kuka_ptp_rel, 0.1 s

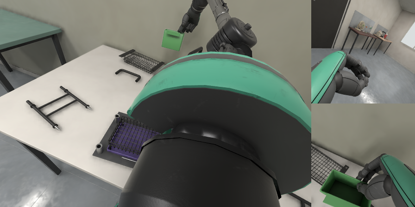R joints 77 102 -46 42 77 -80 35, 236 -857 277, 27 22 -94, 2 -97 -23, 0, tips 15 39 124, 24 52 125, 6 53 125, -10 40 59, -21 39 54. L joints 7 13 26 139 9 -60 75, 514 390 259, 89 -27 -37, -35 -92 -19, 0, tips 16 -45 121, 24 -54 125, 6 -52 124, -9 -40 58, -21 -37 54. Torso joints 197. Base. Head -69 41. Camera 108 -79 487, 15 -70 -70, -92 -36 17

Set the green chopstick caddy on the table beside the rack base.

R: PTP_REL {A1 -0.08, A2 -2.43, A3 4.07, A4 -0.79, A5 -2.09, A6 -1.28, A7 -3.42}
R: GRIP(0.3)
L: PTP_REL {A1 -0.03, A2 -0.01, A3 0.03, A4 0.05, A5 0.02, A6 -0.01, A7 0.00}
